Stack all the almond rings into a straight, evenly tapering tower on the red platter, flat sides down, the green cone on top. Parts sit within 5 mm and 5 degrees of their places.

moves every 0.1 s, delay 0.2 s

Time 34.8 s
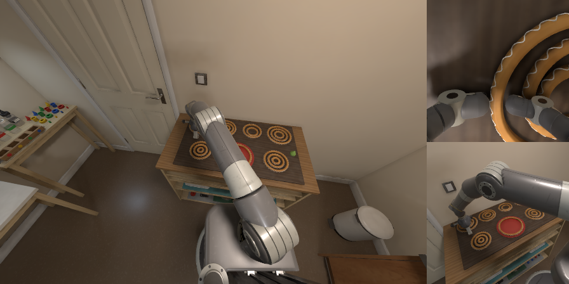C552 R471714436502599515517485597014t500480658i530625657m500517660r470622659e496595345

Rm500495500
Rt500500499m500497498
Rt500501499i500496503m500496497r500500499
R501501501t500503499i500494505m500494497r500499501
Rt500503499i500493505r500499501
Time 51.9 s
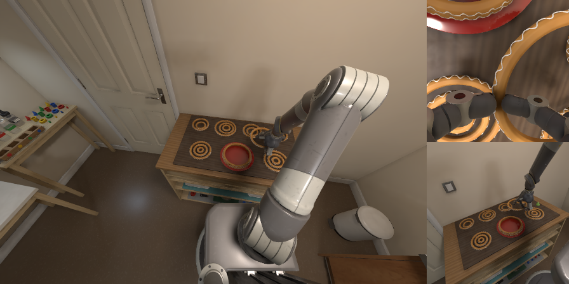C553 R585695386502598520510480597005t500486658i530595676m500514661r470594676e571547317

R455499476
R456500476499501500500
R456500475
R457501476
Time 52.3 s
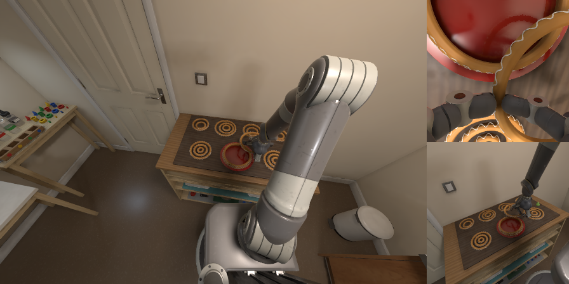C553 R565695375502598520511479597005t500486658i530595676m500514661r470594676e558541314

R460502478
R467503482
R474504485
R482505490
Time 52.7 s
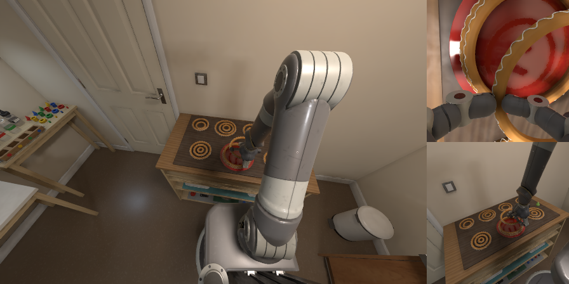C552 R547695365503598520512480597005t500486658i530595676m500514661r470594676e544537312

R490505494
R496503497
hold
hold
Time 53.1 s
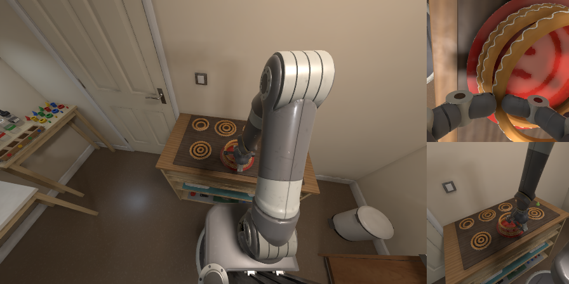C553 R540697361503598520512480597005t500486658i530595676m500514661r470594676e537537312

R499506500
R499513499
R500515499
R500512499
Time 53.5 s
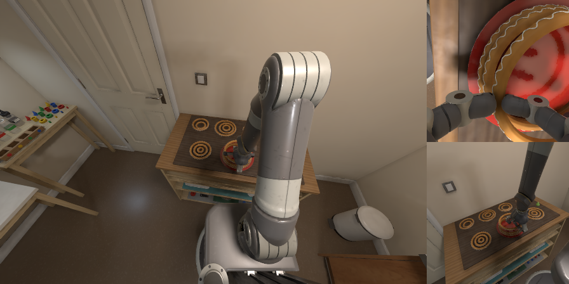C552 R540699361502598520512480597005t500486658i530595676m500514661r470594676e536538314

R500509499
R500506500t500507496m500485491
Rt500502499m500495498
Rt500499500m500501500
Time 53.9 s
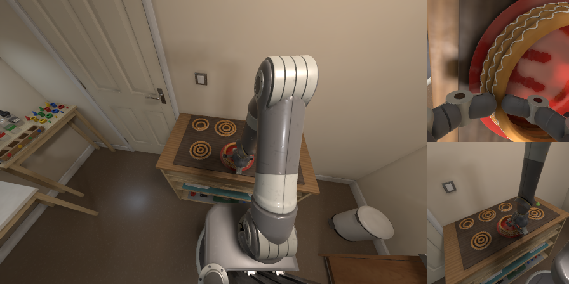C553 R540705360502598519512480597005t500486658i530595676m500514661r470594676e536542319

Rt500498500m500502500
Rt500496500m500504500
Rt500495500m500505500
Rt500494500i500515492r500513493
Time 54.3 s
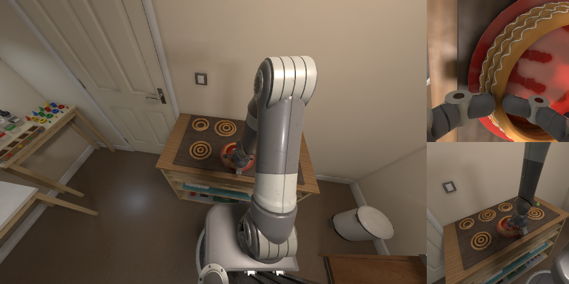C552 R540705360502598520512480597008t500485658i530595676m500515661r470594676e536542320

Rt500496500i500517491m500502499r500522488
Ri500517490
R500498500i500516489r500513492
R500495500i500513490r500511492
